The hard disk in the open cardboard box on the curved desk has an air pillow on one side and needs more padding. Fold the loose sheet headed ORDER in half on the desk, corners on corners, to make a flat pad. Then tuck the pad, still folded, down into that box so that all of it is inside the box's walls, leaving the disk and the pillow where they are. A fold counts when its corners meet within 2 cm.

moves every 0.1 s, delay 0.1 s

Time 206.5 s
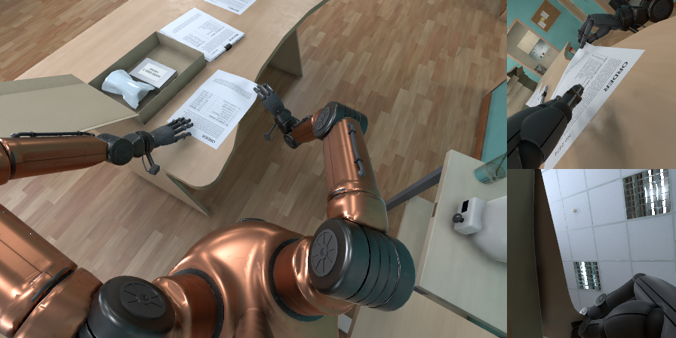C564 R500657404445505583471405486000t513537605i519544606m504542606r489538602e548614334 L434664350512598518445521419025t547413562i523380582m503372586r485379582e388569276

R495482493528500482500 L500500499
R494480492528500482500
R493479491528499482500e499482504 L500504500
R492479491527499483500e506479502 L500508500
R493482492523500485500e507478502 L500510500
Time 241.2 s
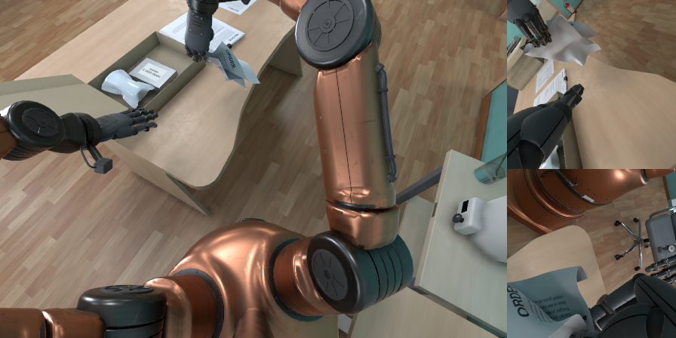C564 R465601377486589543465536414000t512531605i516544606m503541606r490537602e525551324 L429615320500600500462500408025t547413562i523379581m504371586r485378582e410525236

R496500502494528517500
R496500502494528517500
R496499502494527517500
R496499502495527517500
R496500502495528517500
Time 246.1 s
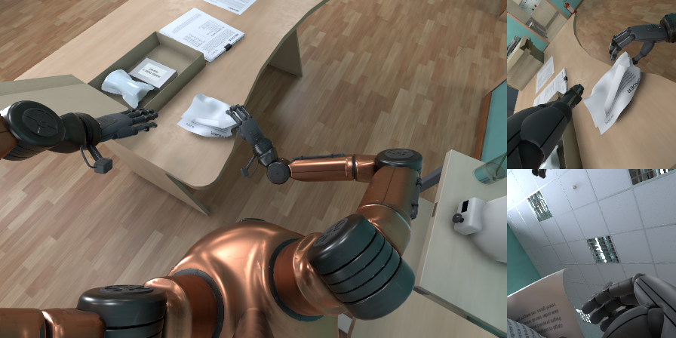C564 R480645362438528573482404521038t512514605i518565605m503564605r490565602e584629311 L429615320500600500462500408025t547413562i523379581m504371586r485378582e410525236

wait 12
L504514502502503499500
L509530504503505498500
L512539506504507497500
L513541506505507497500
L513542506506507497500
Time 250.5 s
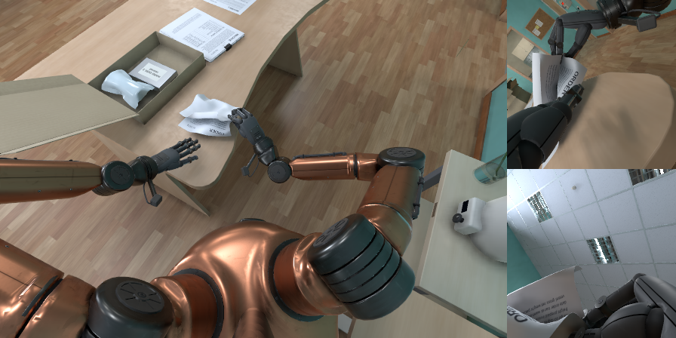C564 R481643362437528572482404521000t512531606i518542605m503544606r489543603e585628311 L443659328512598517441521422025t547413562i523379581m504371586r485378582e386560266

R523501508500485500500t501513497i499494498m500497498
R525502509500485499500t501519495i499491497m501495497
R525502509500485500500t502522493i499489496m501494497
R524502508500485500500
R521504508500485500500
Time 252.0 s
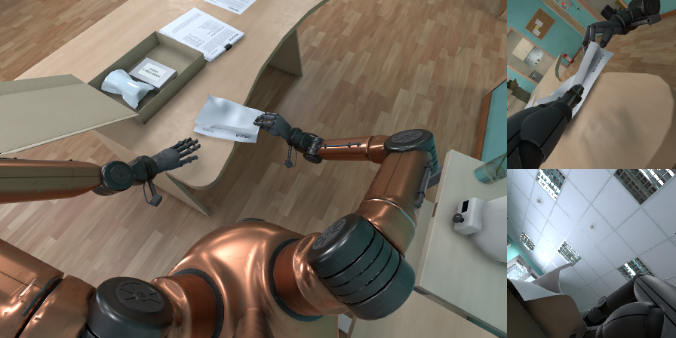C564 R499659369412528539475404512000t512531606i517543606m503541606r490538602e586617315 L443659328512598517441521422025t547413562i523379581m504371586r485378582e386560266

hold
L513492507496496502500
L527484515492492505500
R502500500 L534481520490490507500e561457537
L533483521490489506500e564464530
L531488525490489505500
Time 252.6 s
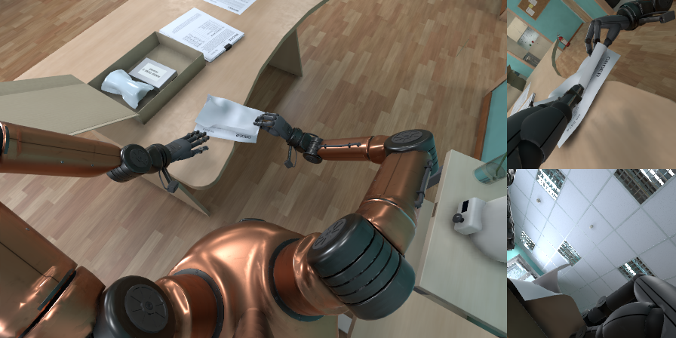C564 R499659369412528539475404512000t512531606i517543606m503541606r490538602e586617315 L450655332506599510447512416025t547413562i523379581m504371586r485378582e403548278

L532492529491490505500
L528500525493492504500
L522508518495494503500
L512515507
L505517496499499500500
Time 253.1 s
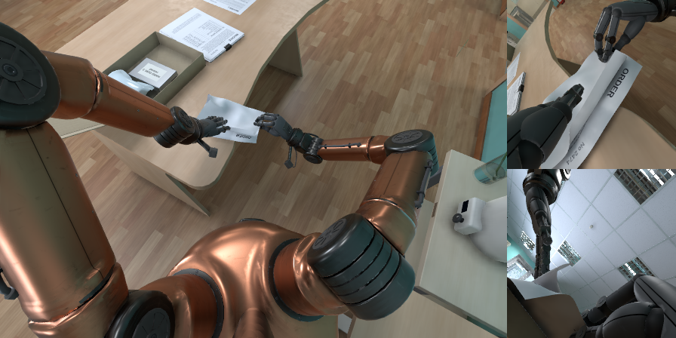C564 R499659369412528539475404512000t512531606i517543606m503541606r490538602e586617315 L466653345497600493464492407025t547413562i523379581m504371586r485378582e435540291

L500515489
L500512486
L500510485
L500510487
L499510491
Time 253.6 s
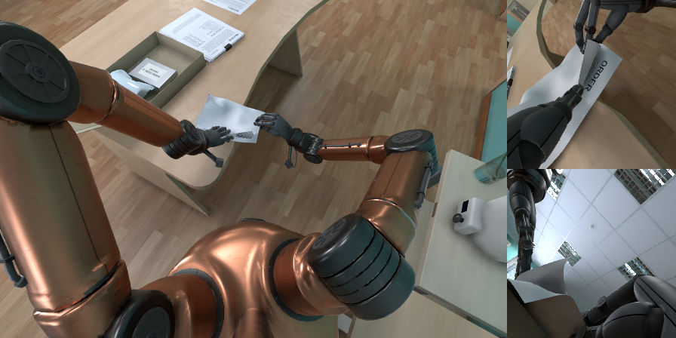C564 R500659369412528539475404512000t512531606i517543606m503541606r490538602e586617315 L467660340497600492465491407025t547413562i523379581m504371586r485378582e433544294

L499511495
L500507498
Lm500502502
L500503499m500503503
Lm501503504
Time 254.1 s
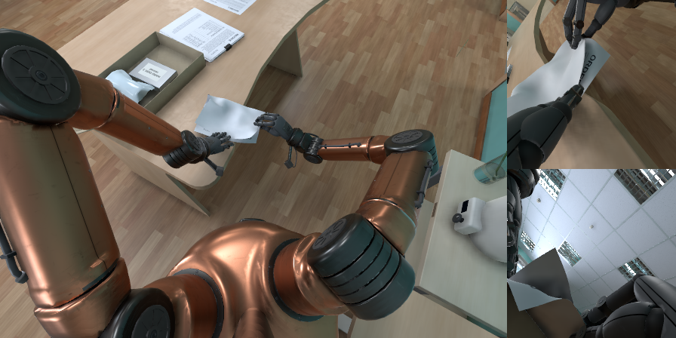C564 R500659369412528539475404512000t512531606i517543606m503541606r490539602e586617315 L467664338497600493465492407026t547413562i522379581m503369583r485378582e431547296

Lm501504505
Lm501505506
hold
L500500499m501506506
L500490499m501506507
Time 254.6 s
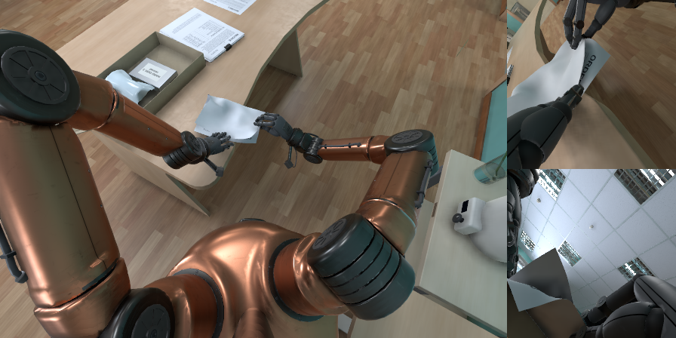C564 R500659369412528539475404512000t512531606i517543606m503541606r490539602e586617315 L467664338498600493465493407026t547413562i522379581m503369583r485378582e431548296

L500479500m501506506
L501472505500499501500
L503472512501498500500m500498498
L506480525502496499500
L509489536503495499500m499497497
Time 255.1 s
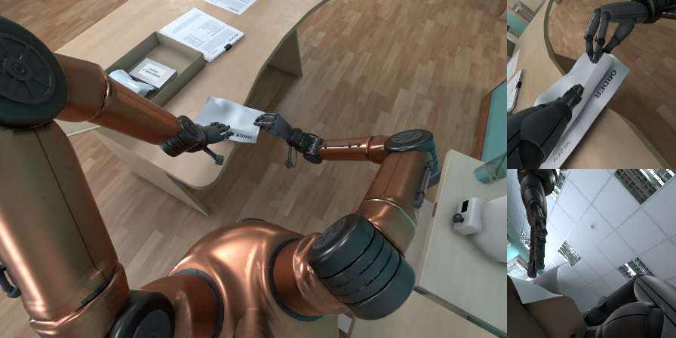C564 R499659369412528539475404512000t512531606i517543606m503541606r490539602e586617315 L468653341498600493467493406024t547413562i522379581m504374588r485378582e435539290

L511494541503494499500
L510496542503494499500m500499499
L508500539504494499500
L505505534505494499500
L500513523505495499500
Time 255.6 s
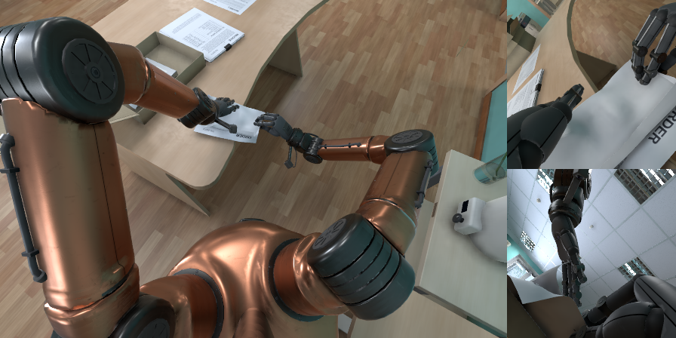C564 R499659369412528539475404512000t512531606i517543606m503541606r490539602e586617315 L472651361500600499476498403025t547413562i522379581m504371586r485378582e447543295

L496520512
L493522504502499500500
L494520501501499500500e485517510
L495518499e486516508
L495517499e490514507
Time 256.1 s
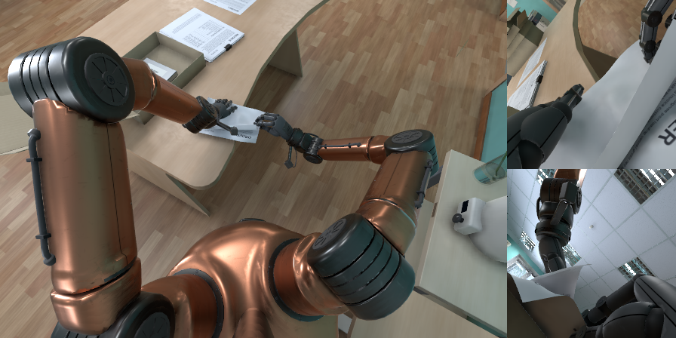C564 R500659369412528539475404512000t512531606i517543606m503541606r490539602e586617315 L471660368500600503481503402025t547413562i522379581m504371586r485378582e444553302

L497511499
L499503500
hold
Lm499500500
hold
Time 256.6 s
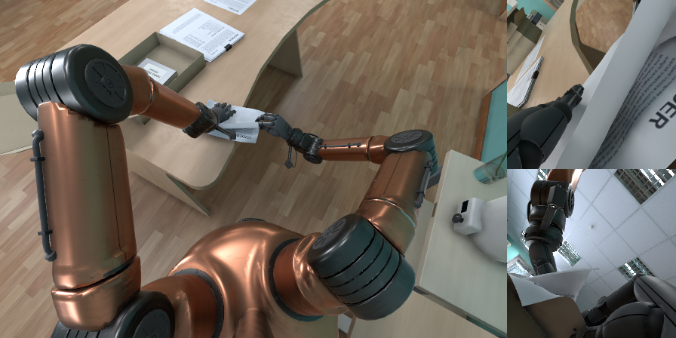C564 R499660369412528539475404512000t512531606i517543606m503541606r490539602e586617315 L469665368500600503481503402026t547413562i522379581m504371585r485378582e441557304

hold
L500504500m499501501
L500507500
hold
L500500499
L500487499499499500500m499503503
L498473500500498500500
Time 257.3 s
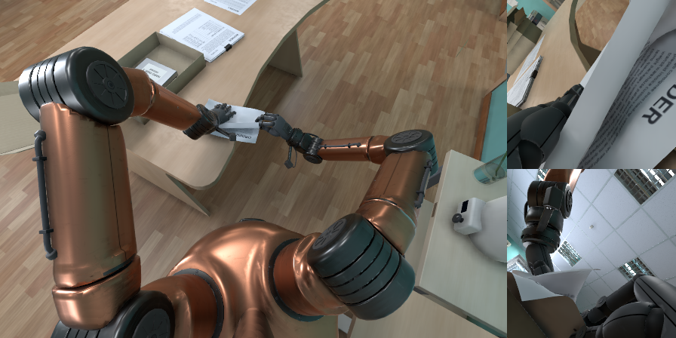C564 R499660369412528539475404512000t512531606i517543606m503541606r490539603e586617315 L469667368500600504481504402026t547413562i522379581m504370584r485378582e440558305

L487471501500496500500m500501501
L476480503500494500500m501499499
R499500500 L475499505500495500500
L481517504499497500500
L490526503
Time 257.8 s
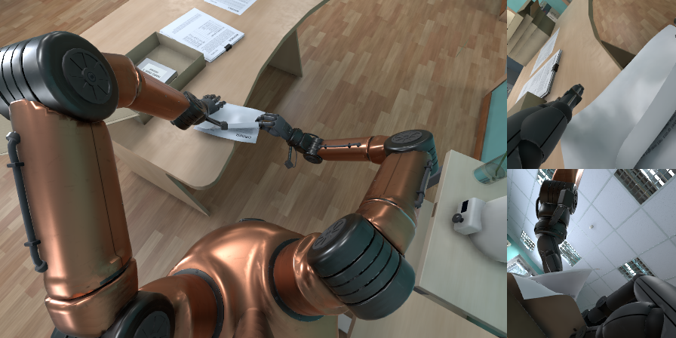C564 R500660369412528539475404512000t512531606i517543606m503541606r490539602e586617315 L463656369500600504488504401025t547413562i522379581m503372586r485378582e440550300

L496527502
L499517501
L500504500
L498486499499502500500m499502503
L497471499497506501500
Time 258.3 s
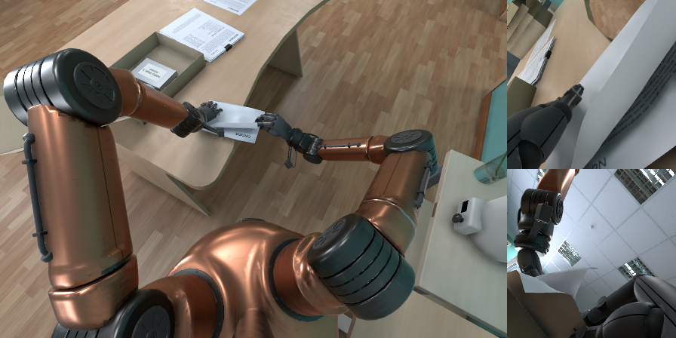C564 R499660369412528539475404512000t512531606i517543606m503541606r490539602e586617315 L459667370500600504490504401026t547413562i522379581m505369583r485378582e436558304

L499471497495514502500
L502479495494521502500
L503488495493524503500
L504492497494525503500
L506496499494526503500
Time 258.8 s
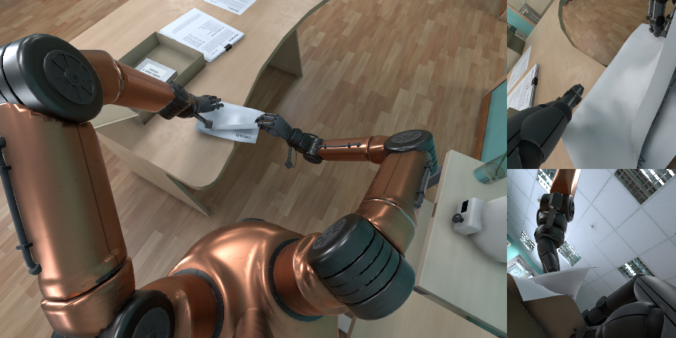C564 R499660369412528539475404512000t512531606i517543606m503541606r490539602e586617315 L459655368497600495461494408025t547413562i522379581m503371586r485378582e435550299

L506499501495525502500
L504508502497519501500
L502515502498513501500
L500512502499507500500
hold
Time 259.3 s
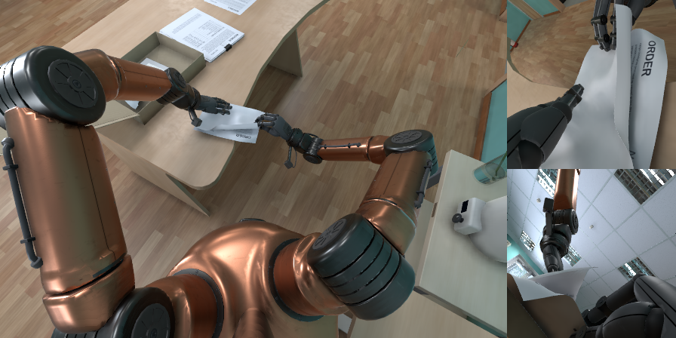C564 R499660369412528539475404512000t512531606i517543606m503541606r490539602e586617315 L461658369490599490429486431025t547413562i522379581m503371586r485378582e432557303

hold
hold
Rt502521494
Rt502513496i500496498m500502499r499505500
Rt501497499i501511501m500512500r499512501
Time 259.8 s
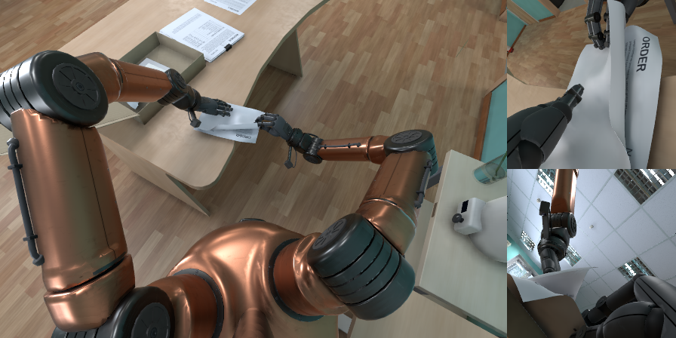C564 R499660368412528539475404512000t512531606i517543606m503541606r490539602e586617315 L461659369490599490428486432025t547413562i522379581m503371586r485378582e431559303

Rt501486498i500518500m500522501r500520501
Rt501483498i500521500m500517500r500520500
Rt500486499i500512498m500510499r501512499
Rt500494500i500506499r500506499
hold
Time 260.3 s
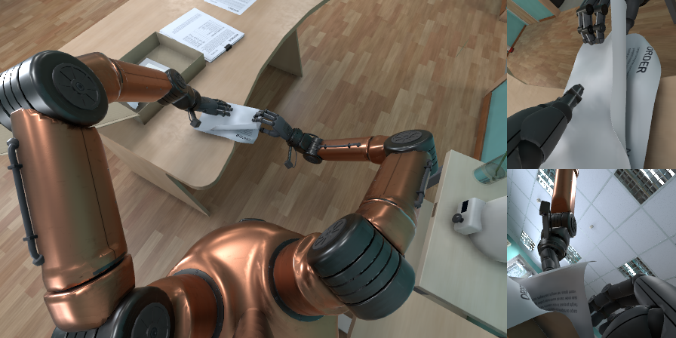C564 R499660368412528539475404512031t513517605i518561606m503562606r489561603e586617315 L461659369490599490428486432025t547413562i522379581m503371586r485378582e431559303

hold
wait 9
L500501500
L500505500
L500509500
R502500500 L500510500
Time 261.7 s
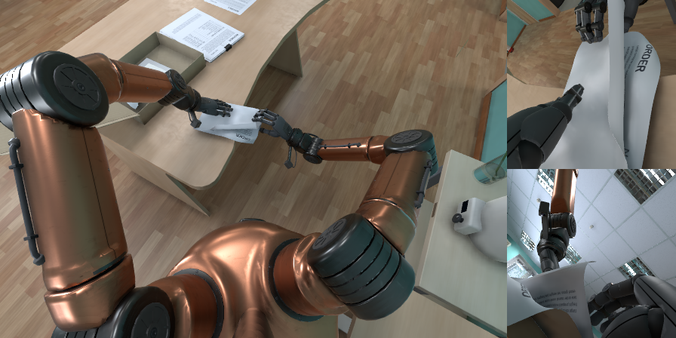C564 R499660369412528539475404512034t513516605i517562606m503562605r489563602e586617315 L461660369490599490428486432025t547413562i522379581m503371586r485378582e431559303

R504499500 L500510500
R509499500 L500506499
R514500501
R517500503 L500503499
R517499503 Lm500504504
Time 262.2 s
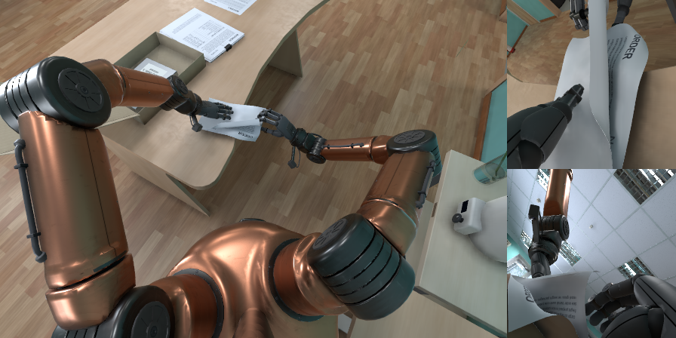C564 R502660369412528539475404512034t513516605i517562606m503562605r489563602e587616315 L461663369491599491428487432027t547413562i522379581m503369583r485378582e430562304

R517499503
R515500502 Lm501505505
R509500501 Lm501505506
Lm501506507
hold
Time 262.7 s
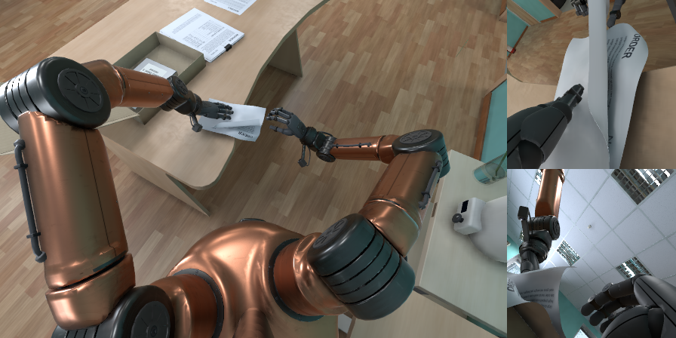C564 R511660370412528539475404512034t513516605i517562606m503562605r489563602e589614313 L461663369491599491428488432026t547413562i522379581m503369582r485378582e430562305

Lm501506508
Lm501507508
Lm501507508
Lm500507508
R500500500 Lm500507508
hold
Lm501508508
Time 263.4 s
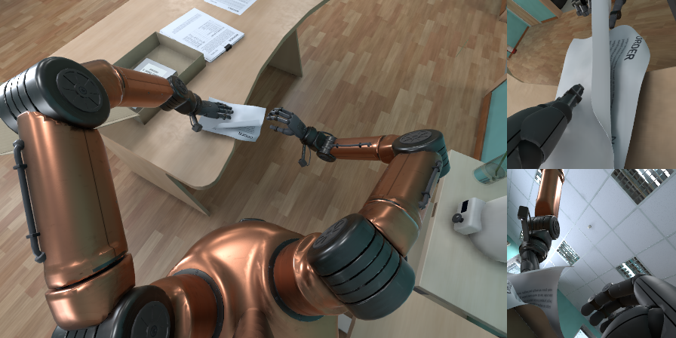C564 R511660370412528539475404512034t513516605i517562606m503562605r489563602e589614313 L461663370491599492428488432026t547413562i522379581m504370584r485378582e430562304

R506495499t500495500i500505500m500505500r500505500 L499505494501496500500
R514487498 L499508487504489498500
R515482500499498495500 L499510481506485496500m500508508
R510480503497496489500 L500511480507483496500
R502482506496494485500 L500512481507482496500
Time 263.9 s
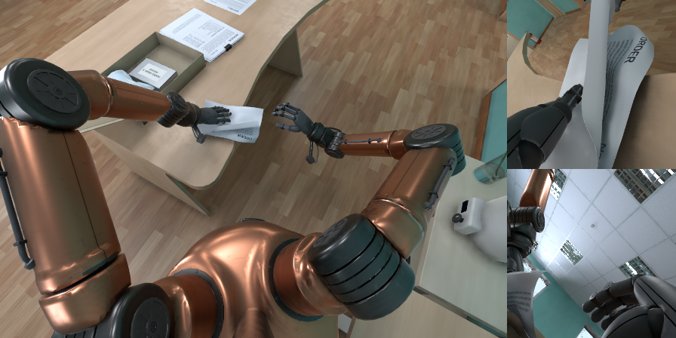C564 R516655370413531538472405512043t513512605i518567606m503567605r489568602e592608313 L461665366496600498437496422026t547413562i522379581m504371585r485378582e424561302

R496486508495493484500 L501512482507482495500m500508508e476514494
R492489509495493484500 L502511483506481496500m499508509e479517496
R491489510495493484500 L502510483505481496500e488515500
R491489509495494483500 L503508484504481497500m499509509e498512504
R491490509496494483500 L505507485503480498500e504512507
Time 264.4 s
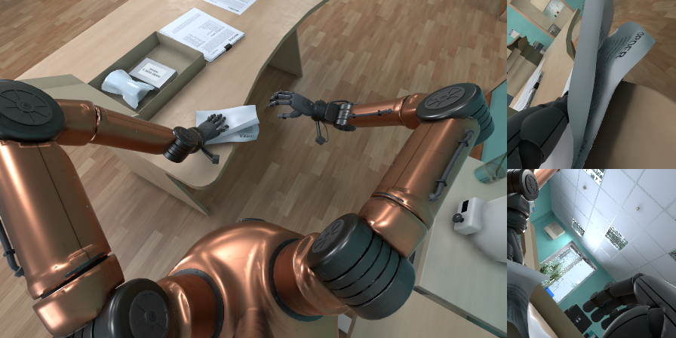C564 R514648374423561522441420514044t513511605i518567606m503567605r489568602e588586317 L463669357504599515471516406026t547413562i522379581m504370585r485378582e412567299

R490491508495494483500 L505507485502479499500m499508508
R489490508495495483500 L506506486501479500500m498509509
R488490507496496482500 L506505488500479500500
R486491506496497482500 L506505489499478500500
R484492505496498482500 L507504489498478500500
